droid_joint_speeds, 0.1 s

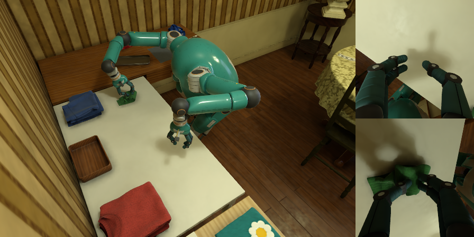R joints 125 42 -82 86 117 -97 -119, 454 -26 44, -37 -7 -93, -91 -18 38, 12, tips 0 -15 146, 12 14 147, -12 14 147. L joints 117 142 -83 125 -70 90 -22, 285 499 102, 0 -1 -100, 85 -52 1, 30, tips 0 24 146, 12 -23 146, -12 -23 147. Torso joints 316. Base. Camera 493 1160 958, -20 -68 -71, -96 29 -1

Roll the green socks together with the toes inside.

[-0.09, -0.26, 0.01, -0.59, 0.31, -0.44, -0.22, 0.56, 0.000, -0.027, 0.004, 0.000, 0.023, 0.006, 0.000, 0.025, 0.006, 0.00, 0.00, 0.00, 0.00, 0.00, 0.00, 0.00, 0.76, 0.000, 0.000, 0.000, 0.000, 0.000, 0.000, 0.000, 0.000, 0.000, 0.000, 0.000, 0.000, 0.00]
